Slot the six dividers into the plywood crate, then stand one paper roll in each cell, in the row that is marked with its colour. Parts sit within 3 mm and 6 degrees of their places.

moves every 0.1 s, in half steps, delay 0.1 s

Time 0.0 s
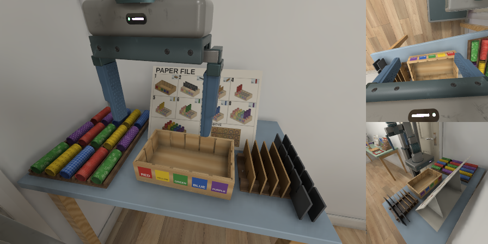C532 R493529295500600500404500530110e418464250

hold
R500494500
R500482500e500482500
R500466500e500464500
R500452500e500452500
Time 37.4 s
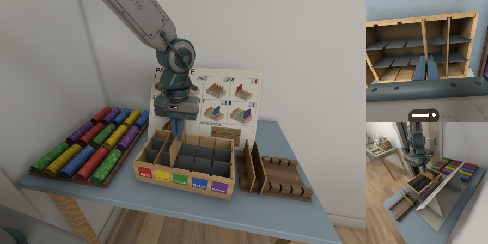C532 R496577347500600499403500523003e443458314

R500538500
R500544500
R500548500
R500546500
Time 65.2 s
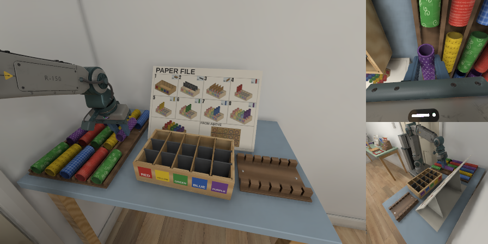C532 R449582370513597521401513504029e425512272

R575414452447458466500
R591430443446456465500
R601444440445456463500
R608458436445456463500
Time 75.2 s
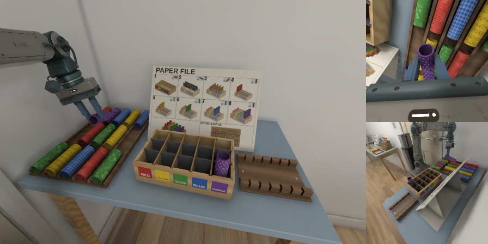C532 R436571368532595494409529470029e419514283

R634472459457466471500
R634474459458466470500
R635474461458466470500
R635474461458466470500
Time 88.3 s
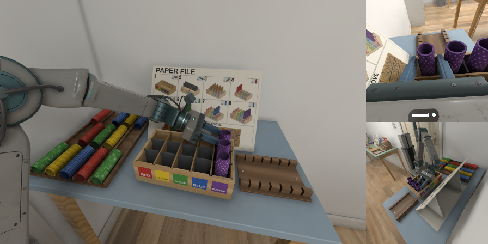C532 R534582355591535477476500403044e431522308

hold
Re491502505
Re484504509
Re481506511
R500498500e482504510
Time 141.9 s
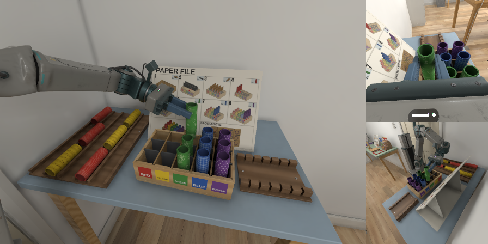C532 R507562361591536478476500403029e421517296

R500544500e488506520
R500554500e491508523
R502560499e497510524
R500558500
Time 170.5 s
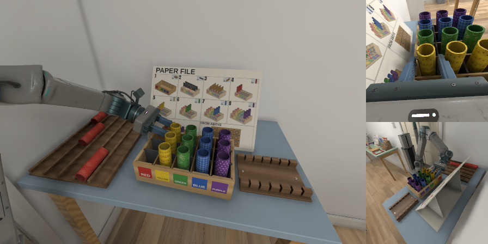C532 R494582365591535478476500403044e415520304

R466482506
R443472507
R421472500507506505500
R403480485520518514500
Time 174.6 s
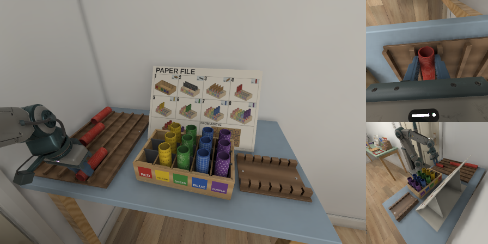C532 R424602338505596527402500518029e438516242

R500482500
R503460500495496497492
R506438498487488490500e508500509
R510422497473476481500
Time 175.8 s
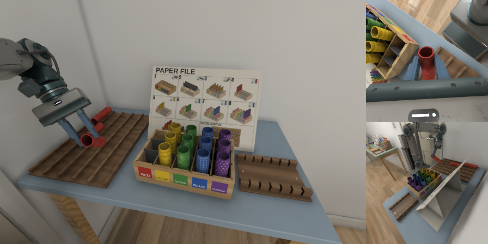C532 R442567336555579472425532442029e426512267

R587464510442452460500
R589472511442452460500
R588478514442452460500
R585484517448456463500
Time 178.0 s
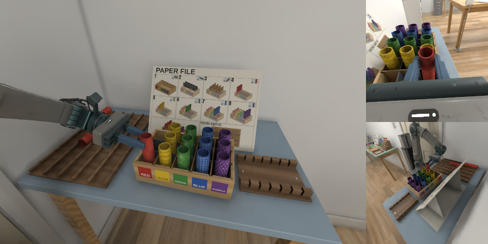C532 R475576341594526477476500403029e419513281

R500528500
R500516500
R500508500
R500502500
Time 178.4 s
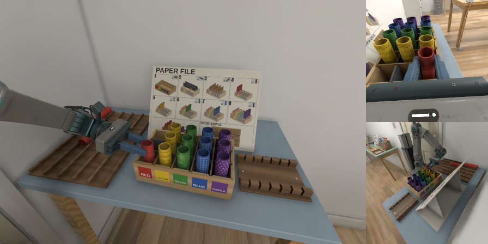C532 R475580342594526477477500403029e418514283

hold
hold
R500500500500500500515
hold
hold
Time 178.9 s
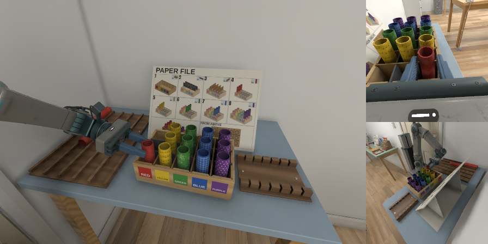C532 R475580342594526477477500403044e418514283

hold
R497498500
R489494502
R475490505
R451484513
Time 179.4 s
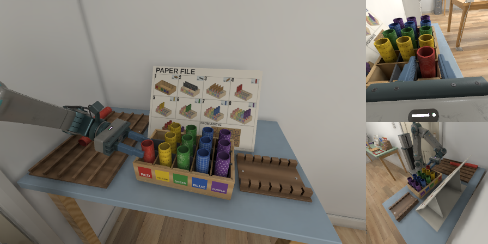C532 R473579342594526477477500403044e418514283

R429480521503502503500
R413486530518514511500
R407500532532526522500
R412512533546536532500e474506522
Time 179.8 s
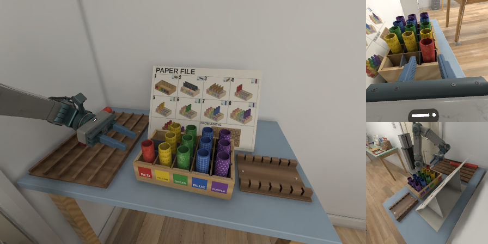C532 R457577347589536473468509406044e415515286

R423518529554540535500
R428520530558544537500
R431522533558544540500
R431522536558544540500
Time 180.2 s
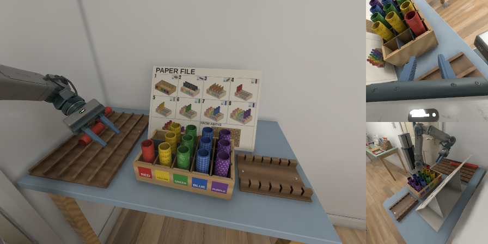C532 R442581354568567471439530427044e413515288

R431522536558544540500
R430522539558544540500
R430522541558544540500
R431522543559544539500
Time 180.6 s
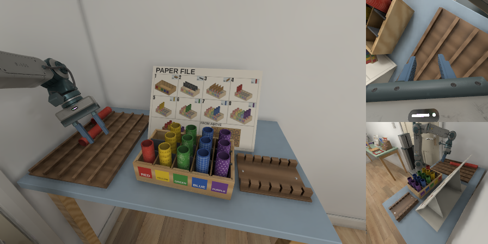C532 R427585362540591487413533463044e415514284

R431520543559544539500
R431518543557542538500
R433516544557542538500
R436514542550536534500
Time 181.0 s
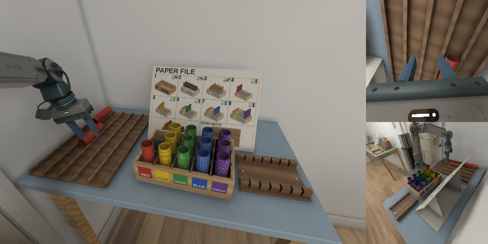C532 R414589371516597517401516502044e419513277

R442512537542530527500
R454510529526518518500
R470508520513510510500
R484504511
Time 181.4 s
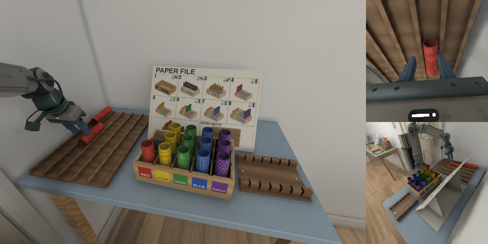C532 R404591377507594535402501519044e420512275

hold
R500500500
hold
hold
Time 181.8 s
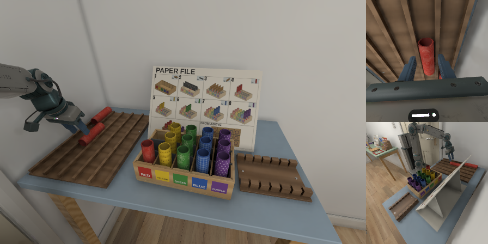C532 R403592377507593535402501518044e420512275

R501504502
R501512504
R502524509
R502534511
R503538513
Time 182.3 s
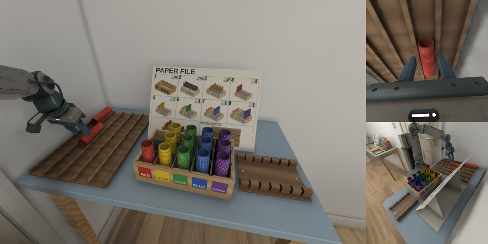C532 R404595379507593535402501518044e418513278

R503536513
R503528510
R501518507
hold
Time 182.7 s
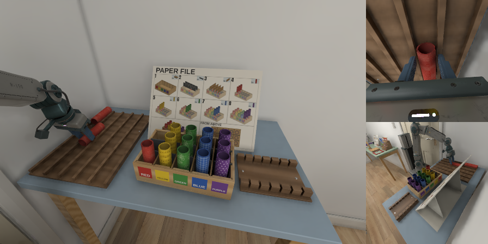C532 R404601381507593535402501518044e416513281

hold
hold
R500502500500500500480
hold
hold
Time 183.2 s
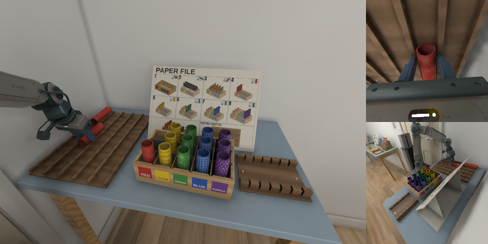C532 R404602381507593535402500518033e416513281

hold
R500494500
R500484500
R503462500497496497492
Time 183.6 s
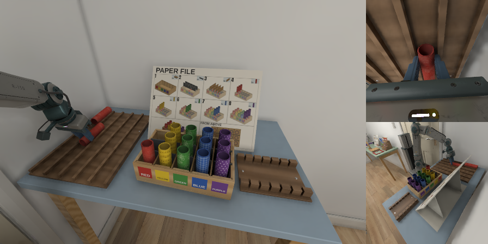C532 R404601381507593535402501518029e416513281

R509438495492492494500
R522422489481484487500
R541418480465472477504
R559426473453462469500
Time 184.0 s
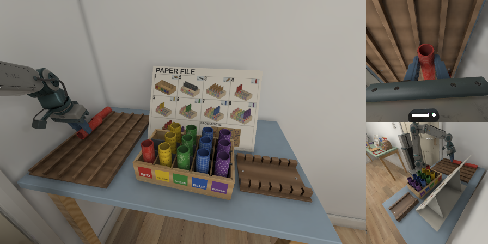C532 R407589379510596527401508510029e417513280

R571434469447458466500
R581444465446458465500
R588452464445458463500
R594460465446456462500
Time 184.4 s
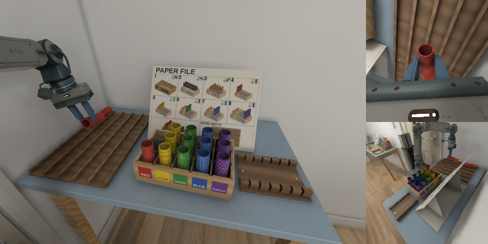C532 R421576373529596498407527475029e415515288

R596462465448456463500e487508525
R598466464448456463500
R596466465446458465500
R598468466445458463500
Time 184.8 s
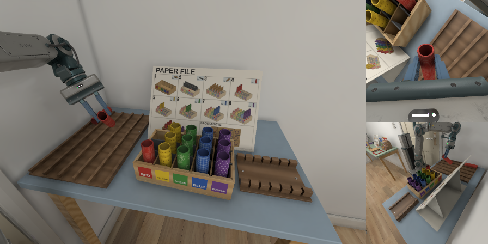C532 R440568365554581478428531438029e413516291

R599470471446456462500
R599472471448456463500
R600474472448456463500
R595480476454460468500
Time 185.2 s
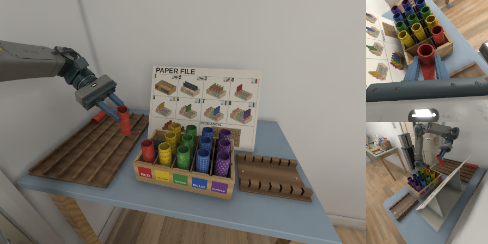C532 R459562359578555472456517412029e416515289

R590490479462468474500
R574500482476480484500
R552506487488490492500
R528506492
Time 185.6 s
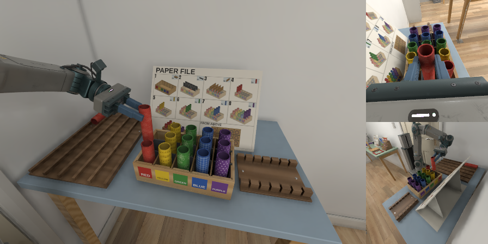C532 R476560355590536477475501403029e419514284

R511502498499498498500
hold
hold
hold
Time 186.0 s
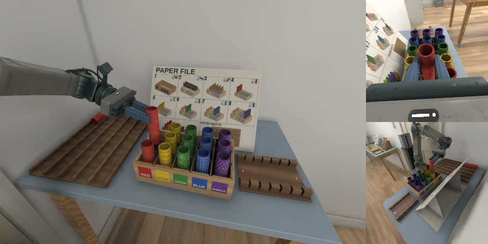C532 R478561354591535478476500403029e419514284

R500508500
R500516500
R500530500
R500542500
R500556500
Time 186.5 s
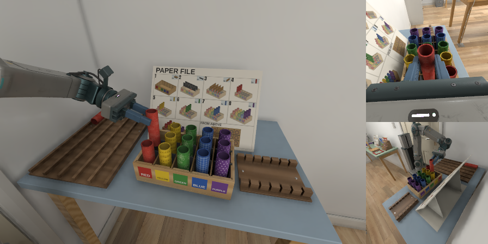C532 R478566354591535478476500403029e418514286

R500560500
R500558500
R498552501
R500540500501500502500
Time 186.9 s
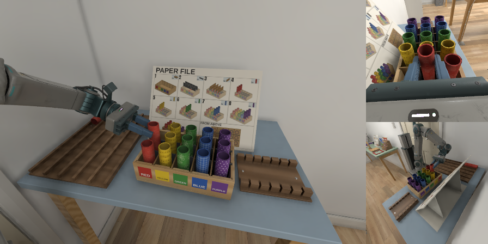C532 R478576354591535478476500403029e417516291

R500528500
R500516500
R500510500
R500504500
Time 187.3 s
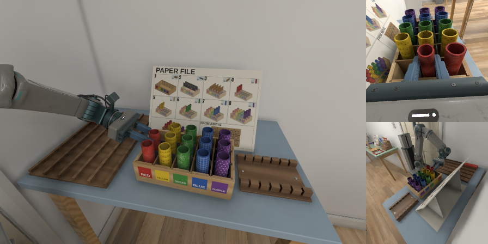C532 R478582355591535478476500403029e416516293

hold
hold
R500500500500500500515
hold
hold
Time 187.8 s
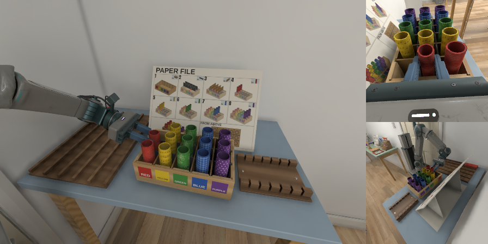C532 R478582355591535478476500403044e416516293

hold
R496498501
R484492503
R464482510
R440472519
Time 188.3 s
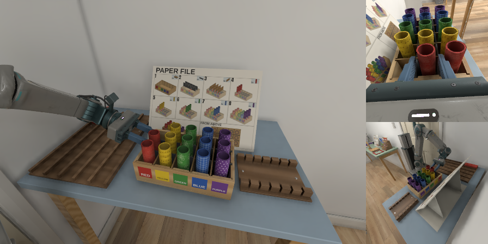C532 R476581355591535478476500403044e415516292

R418474533507506505500
R400486549520518514500e462516535
R396500560535530523500
R403512562547540531500
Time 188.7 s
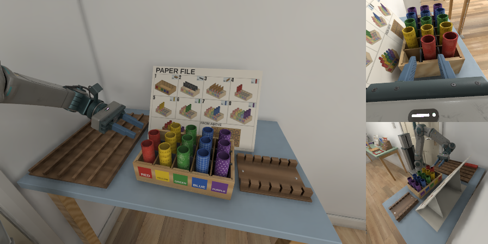C532 R459577363587543475469507405044e409519298

R414518560552546537500
R417522563557546538500
R416524564557546538500
R417526566557548538500
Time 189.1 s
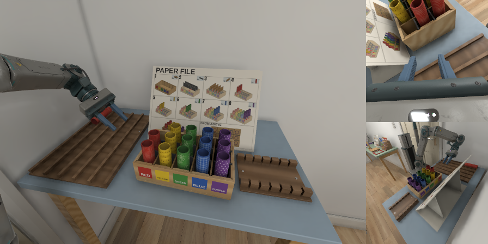C532 R439581377561575474435530430044e407523306

R418526570557548538500
R418524573558546537500
R419522575559546539500
R419520575559548539500
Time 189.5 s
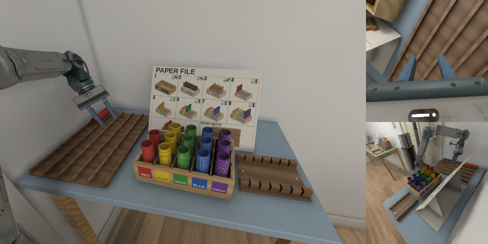C532 R424586390538592489413531463044e406524309

R420518576558548540500
R420516576557546538500
R423514573551542535500
R428514570543534529500
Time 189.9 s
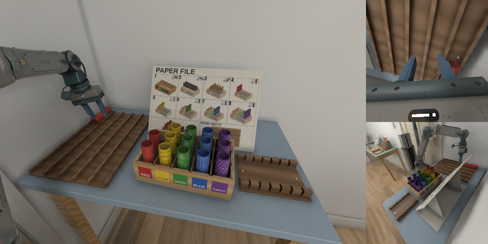C532 R408589405514597519401514503044e405523307

R443512557530522519500
R462508538516512510500
R479504521
R492502509
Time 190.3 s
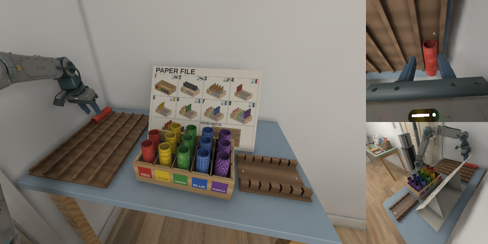C532 R397591415507594534402501518044e403525309

hold
hold
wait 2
R501504502
R501512504
